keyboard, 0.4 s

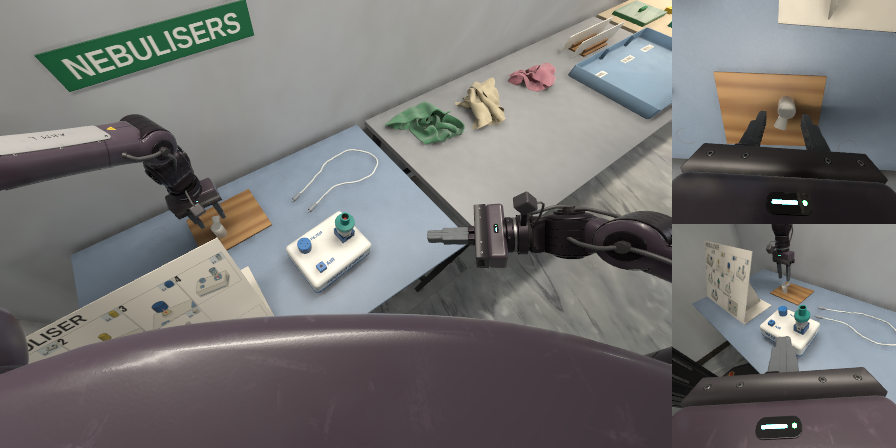R 198 470 230, -87 45 19, 21 0 98, 0. L -348 626 362, 3 100 -3, -85 1 -53, 50. Base. Camera 1526, 0 88 48, 100 0 0

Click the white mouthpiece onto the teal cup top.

L> a4 f1 q1
